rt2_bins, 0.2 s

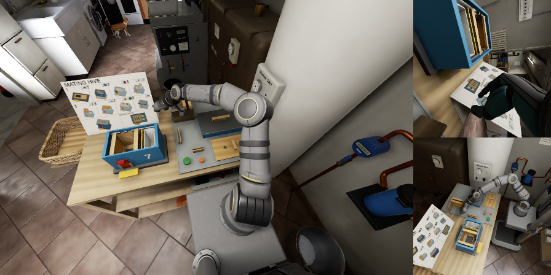R 596 236 173, 57 2 -82, -1 100 2, 11, tips 13 23 104, 13 56 106, 5 37 61. Base. Camera 10 142 695, 56 -14 -82, -24 -97 0

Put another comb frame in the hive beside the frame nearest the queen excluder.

0 153 102 123 128 127 127 220 128 128 128 128 128 128 128 128 129 128 128 128
